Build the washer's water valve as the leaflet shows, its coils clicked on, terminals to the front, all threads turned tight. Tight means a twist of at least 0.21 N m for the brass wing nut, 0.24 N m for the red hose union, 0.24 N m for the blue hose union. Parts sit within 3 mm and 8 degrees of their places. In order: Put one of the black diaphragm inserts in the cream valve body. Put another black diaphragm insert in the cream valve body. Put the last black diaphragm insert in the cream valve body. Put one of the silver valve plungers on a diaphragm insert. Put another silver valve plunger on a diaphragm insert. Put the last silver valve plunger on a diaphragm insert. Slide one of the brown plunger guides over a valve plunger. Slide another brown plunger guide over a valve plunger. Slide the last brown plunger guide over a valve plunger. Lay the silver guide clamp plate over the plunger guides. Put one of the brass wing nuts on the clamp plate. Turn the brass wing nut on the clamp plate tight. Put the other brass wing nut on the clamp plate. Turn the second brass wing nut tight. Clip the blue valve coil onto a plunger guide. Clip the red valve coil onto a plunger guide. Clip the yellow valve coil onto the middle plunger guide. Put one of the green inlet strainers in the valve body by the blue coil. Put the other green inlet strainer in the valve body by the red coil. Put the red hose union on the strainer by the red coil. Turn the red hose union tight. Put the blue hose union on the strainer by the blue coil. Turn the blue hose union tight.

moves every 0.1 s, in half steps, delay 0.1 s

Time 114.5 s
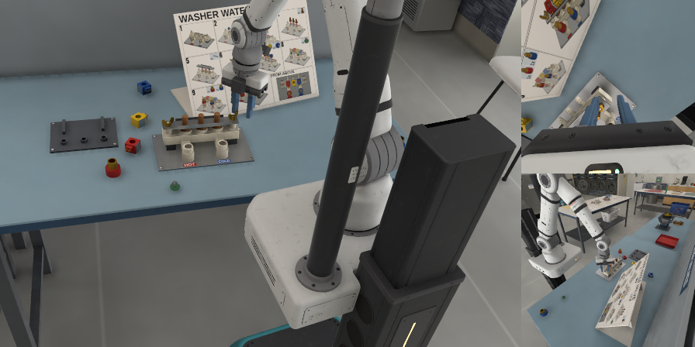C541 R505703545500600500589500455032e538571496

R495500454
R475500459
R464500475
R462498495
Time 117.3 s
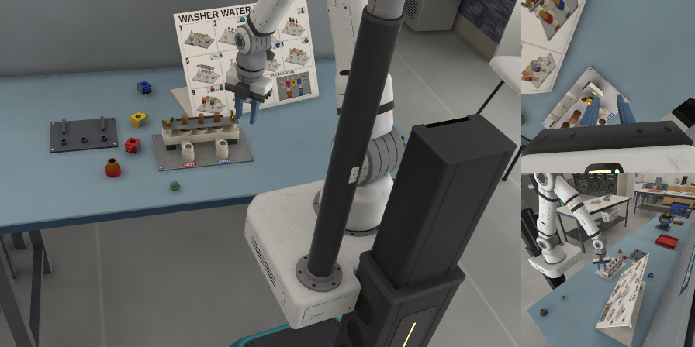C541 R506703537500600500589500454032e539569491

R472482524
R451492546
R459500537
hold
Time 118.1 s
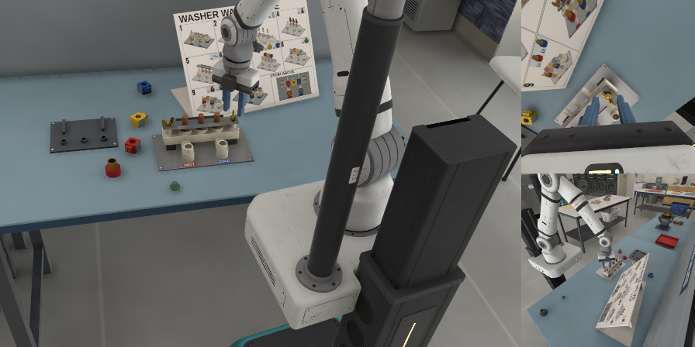C541 R499700543500600500589500455032e536571494

R500520500501484502495
R500526500500482500500
R500524500500482500500
R502516499500488500500
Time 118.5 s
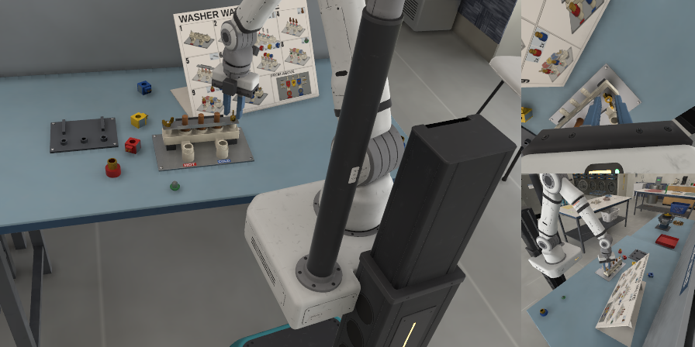C541 R499704543500600500593500463024e535572496

R502506499500494500476
R500502500
hold
hold
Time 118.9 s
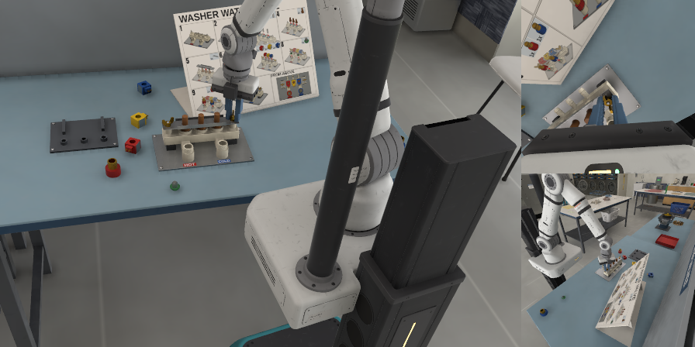C541 R499706543500600500595500468013e534573497

R499500498500508500500
R499500498500540500500
R499500498500574500500
R499500498500594500500
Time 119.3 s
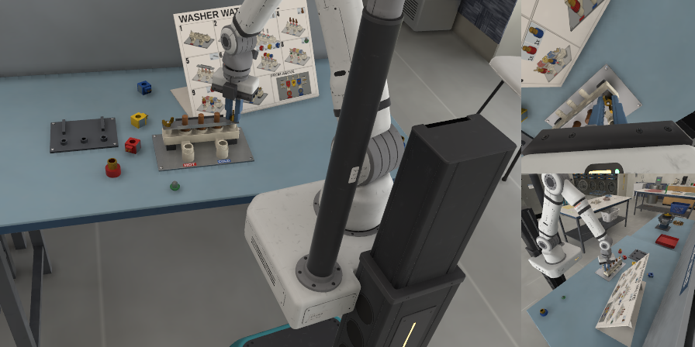C541 R499706543500600500591500458013e534573497

R499500498498598501500
R499500498498600501500
R499500498500600500500
R500500500500598500500
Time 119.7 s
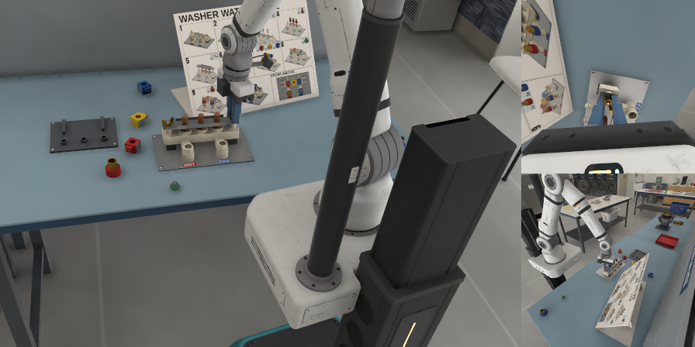C541 R499706543500600500545500411013e534573497

R500500500500592500500
R500500500500562500500
hold
hold
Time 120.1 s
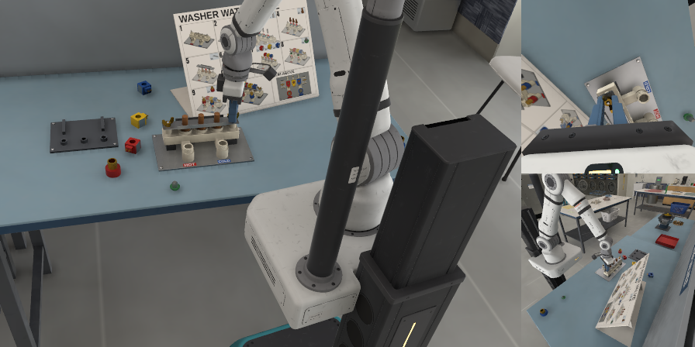C541 R499706543500600500487500401013e534573497

hold
R500500500500502500511
hold
hold
hold
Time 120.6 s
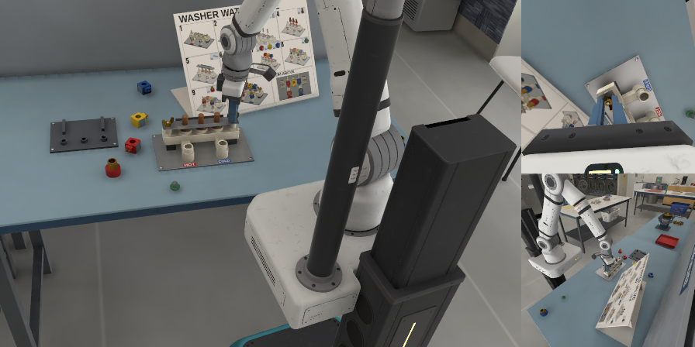C541 R499706543500600500486500401016e534573497

hold
hold
R500496500
R500490500
R500480500
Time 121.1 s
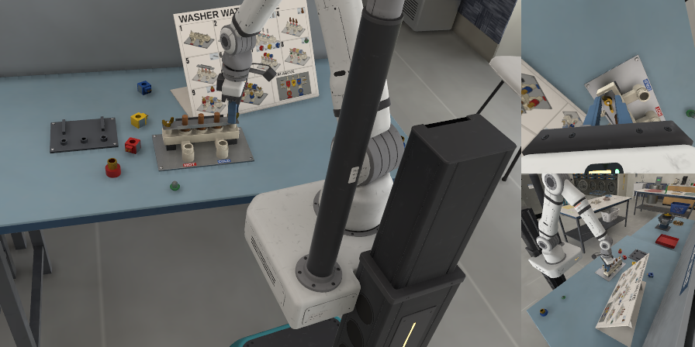C541 R499705543500600500485500401024e534573497

R500470500
R489462505500498500500
R470458512500494500500
R439464523500480500524
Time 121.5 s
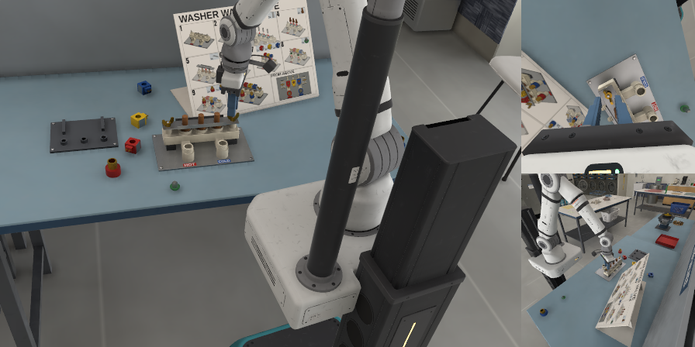C541 R496698544500600500487500401024e536571494

R406478534499460498500
R383496546501436497500
R375512553502414496500
R377524556502400496500
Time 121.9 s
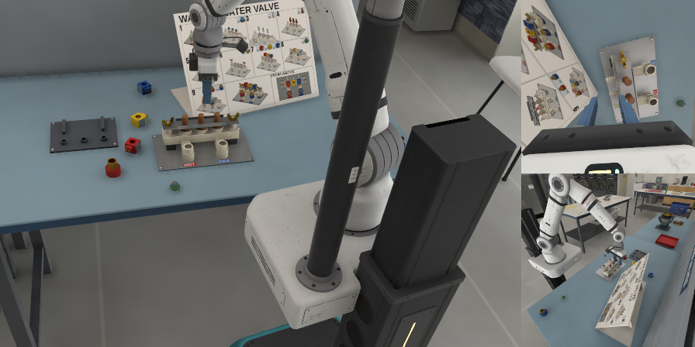C541 R477695551502600500520500402043e528576497

R379530560502394496500
R382536568503392498500
R387538576504392500500
R395538585506390499500
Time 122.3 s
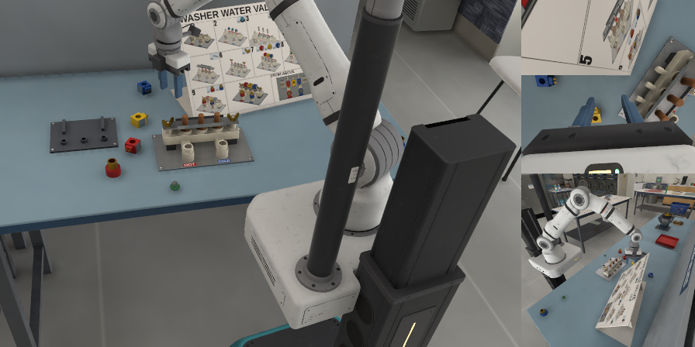C541 R453702564503600504582500442048e511591506

R403536594507390500500
R420532603505392501500
R442528608505394501500
R463524593507402503500
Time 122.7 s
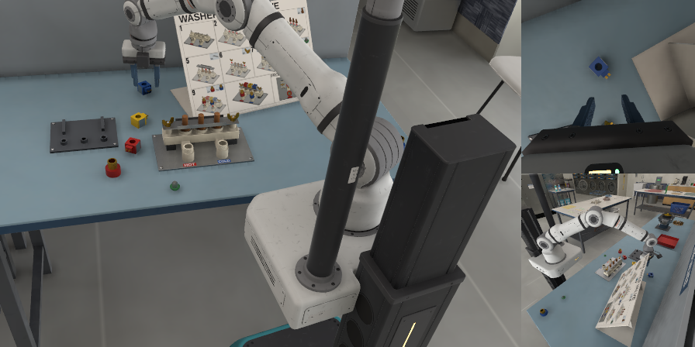C541 R435708584499600507599500516048e499614517

R480518566505418504500
R492512540504440502500
R498510520503464501500
R499506510501482502500
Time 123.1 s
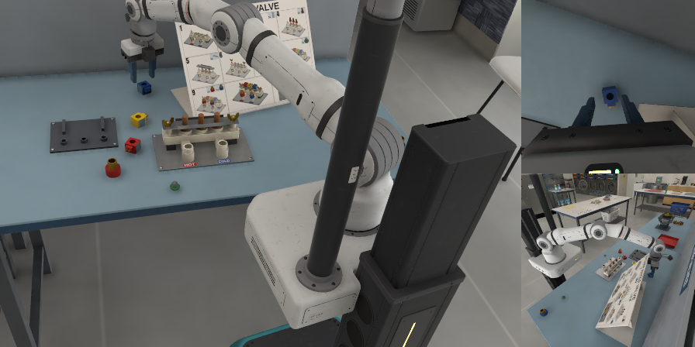C541 R431712596494599508577500564048e497632525

R500502504
R501500502
hold
hold
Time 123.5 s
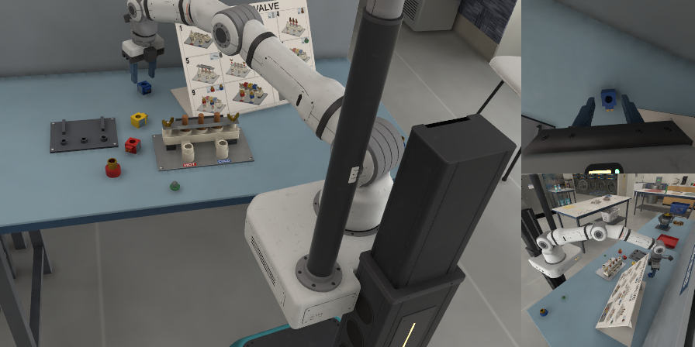C541 R431713596493599507574500567048e498634526

hold
R503510498
R507520496
R507528496
R503528498500498500500
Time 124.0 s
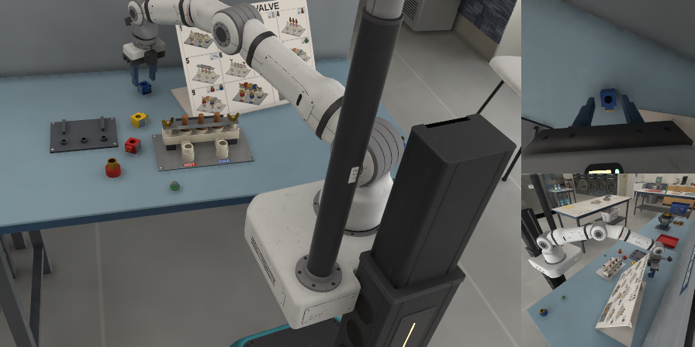C541 R431716596493599508574500567048e498633526

R501522497
R500512500
R500504500
hold
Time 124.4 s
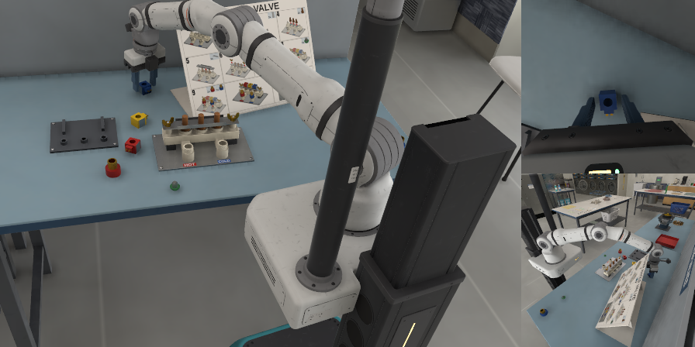C541 R432720596493599507574500568048e498635526

R500500500500500500460
R500498500500500500460
R500498500500500500460
R500500500500500500460
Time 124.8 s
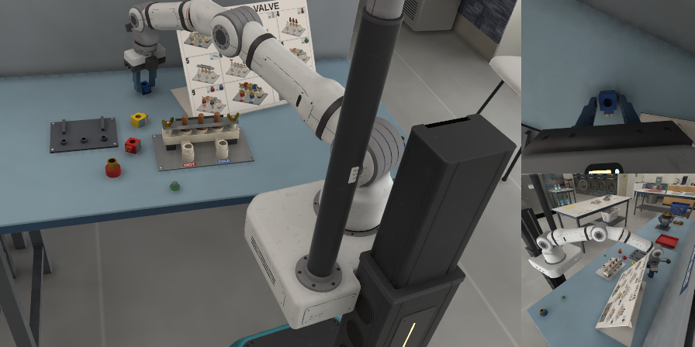C541 R432720596493599507574500568036e498635526

hold
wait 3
R499494498
R500488496
R504480484500502500500
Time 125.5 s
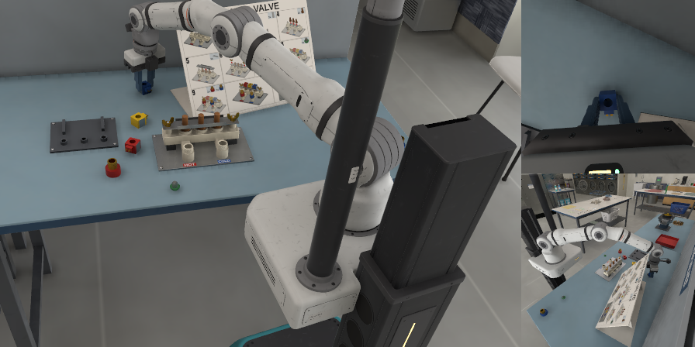C541 R432719596493599507574500568029e498635526

R510474463500504500500
R521466431500508500500
R531462406500512500500
R544458389500514500500
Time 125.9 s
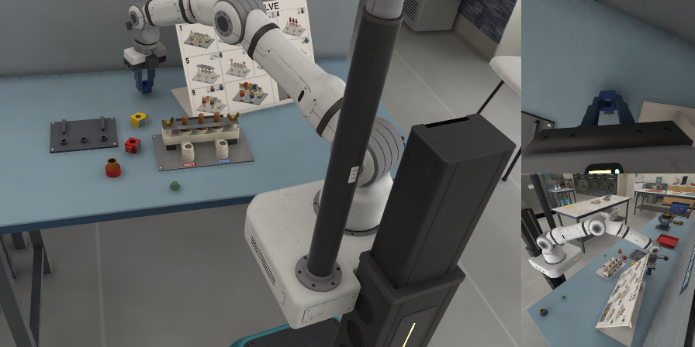C541 R433715588493599508576500566029e499622522

R556460388499518498500
R573460397499520498500
R588460411499520498500
R605458426499520498500
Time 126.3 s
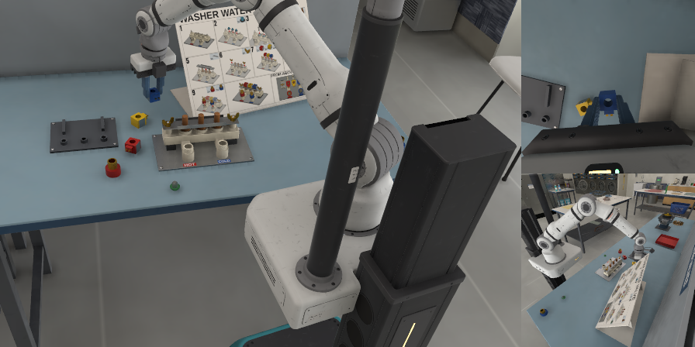C541 R446706564494599510584500554029e510592505

R614456437497522499500
R617458445497522499500
R618460447499522498500
R609470448499520498500
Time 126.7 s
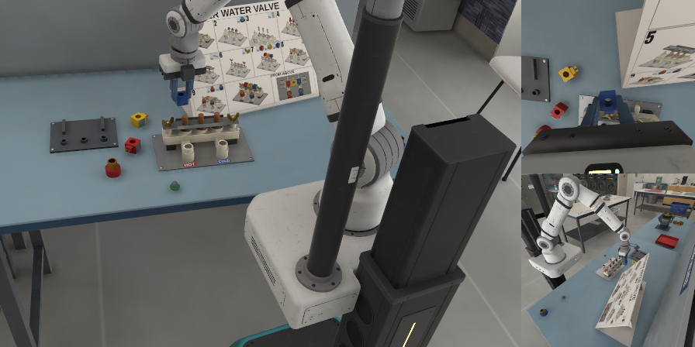C541 R469697551495599510591501541029e525576495

R593478448499518498500
R565492460499516498500
R539500472499512498500
R519506486499508498500
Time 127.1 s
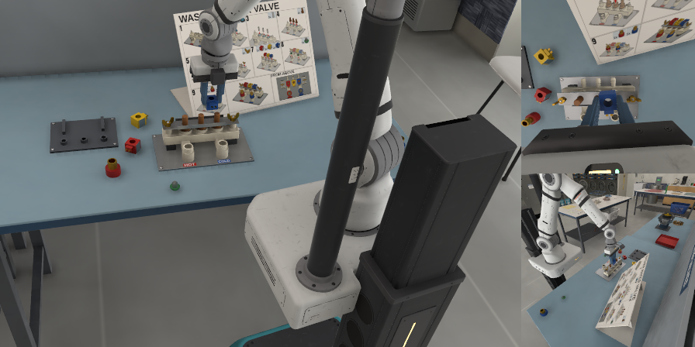C541 R485693542496599511595501531029e534570488

R510506494
R503504498499502498500
hold
hold
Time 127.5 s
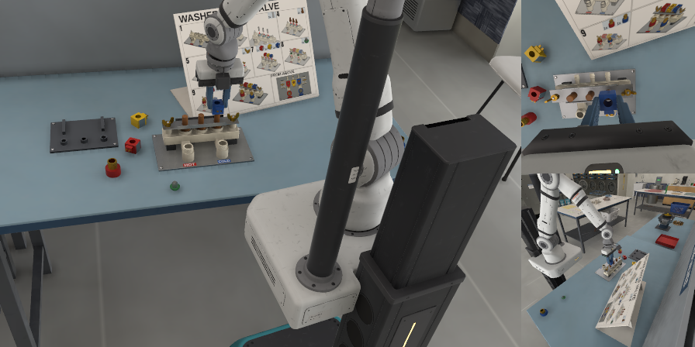C541 R488694540498599510596500527029e535569487

R500500500
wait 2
R500502500
R503504501501502502500
R503508501
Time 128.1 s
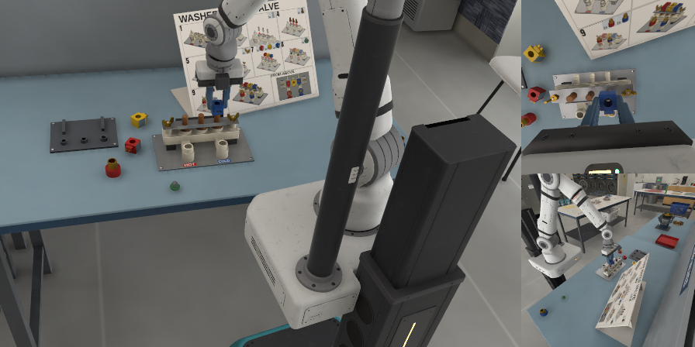C541 R488695540498599510596500527029e535569488

R502510499
R500518500
R500522500
R500524500
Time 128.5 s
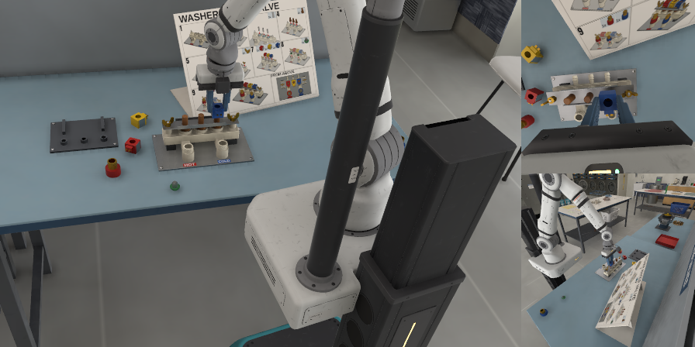C541 R488698540497599510597500526029e534570489

R500522500
R500516500
R500508500
hold
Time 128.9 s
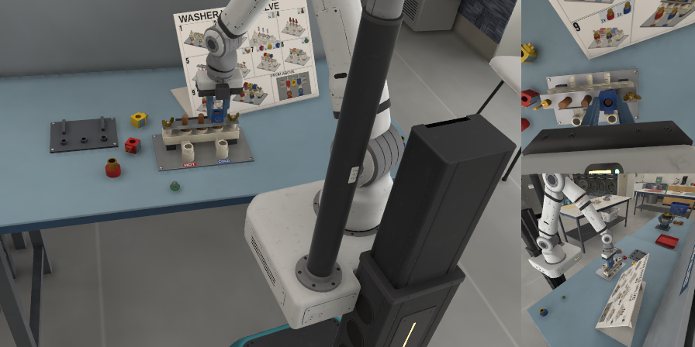C541 R488702540497599510597500526029e531572491

hold
R500508500
R500514500
R500518500
R500524500
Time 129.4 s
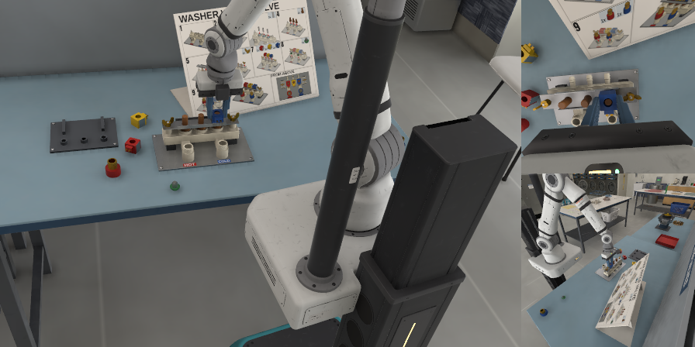C541 R488702540497599511597500526029e531572491

hold
hold
R500514500
R500506500
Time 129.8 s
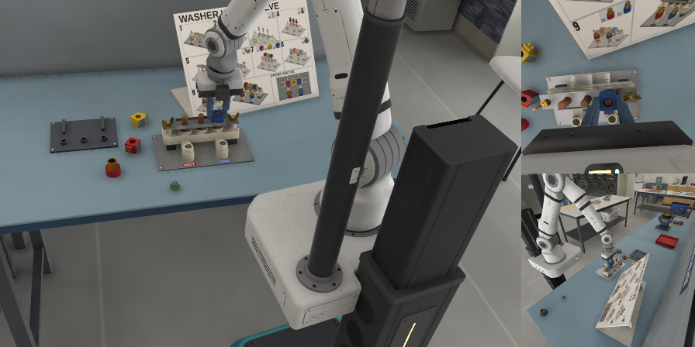C541 R488702540497599511597500526029e531572492

R500500500
R500496500
hold
R500494500
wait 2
R500498500
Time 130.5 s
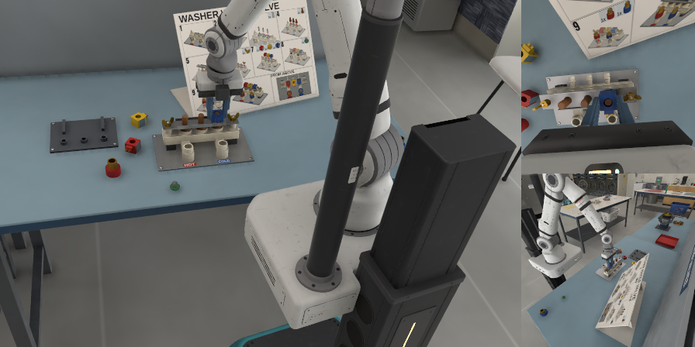C541 R488702540497599511597500526029e531572491

R500500500499500498510
R500500500499500498503
hold
R500494500
R501486497
R501476497
